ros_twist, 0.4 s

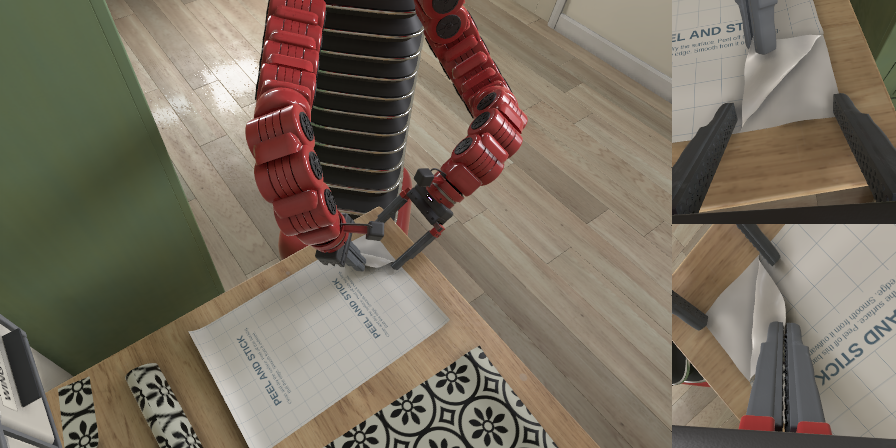R 595 109 830, -22 34 -92, 97 -5 -25, 2. L 538 152 815, 50 -59 -63, -76 -64 -1, 80. Camera 1039 149 1595, -56 -10 -82, -19 98 0

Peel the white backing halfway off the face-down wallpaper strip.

right_twist: {linear: {x: 0.000, y: 0.000, z: 0.000}, angular: {x: 0.00, y: 0.00, z: 0.00}}
right_gripper: {position: 0.000}
left_twist: {linear: {x: 0.000, y: 0.000, z: 0.000}, angular: {x: 0.00, y: 0.00, z: 0.00}}
left_gripper: {position: 0.080}
